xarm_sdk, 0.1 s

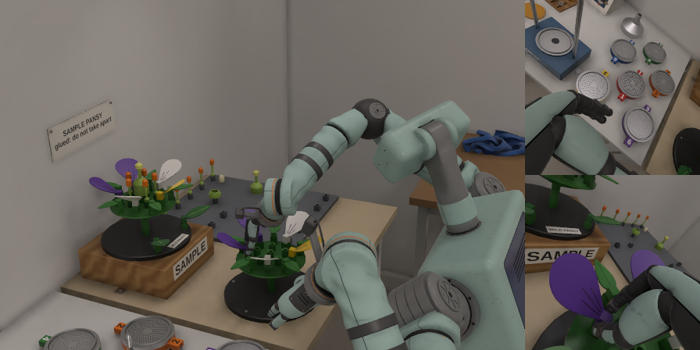R 597 29 891, 22 18 -96, 59 -81 -2, 2, tips 13 27 105, 14 47 106, 6 37 58. L 329 353 1038, 36 -80 -48, -52 -60 62, 81, tips 13 10 103, 18 -89 104, 3 -89 105. Base. Camera -77 1222 1680, 43 -81 -41, -89 -46 -3
right.set_servo_cartesian([596.7, 28.6, 891.1, -178.7, -16.6, 35.7])
right.set_gripper_position(26)
right.move_thumb(13.0, 27.0, 104.5)
right.move_index(13.6, 47.5, 106.1)
right.move_middle(5.6, 36.7, 57.8)
left.set_servo_cartesian([329.4, 352.9, 1037.8, 127.7, -38.9, -1.8])
left.set_gripper_position(850)
left.move_thumb(12.7, 10.3, 103.3)
left.move_index(17.8, -89.0, 104.3)
left.move_middle(3.4, -89.5, 105.3)
base.move(0.0, 0.0, 0.0)

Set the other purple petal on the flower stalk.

right.set_servo_cartesian([596.8, 28.7, 890.8, -178.7, -16.6, 35.7])
right.set_gripper_position(30)
right.move_thumb(13.0, 26.0, 104.5)
right.move_index(13.6, 47.6, 106.1)
right.move_middle(5.5, 36.6, 58.3)
left.set_servo_cartesian([329.4, 353.1, 1037.8, 127.7, -38.8, -1.8])
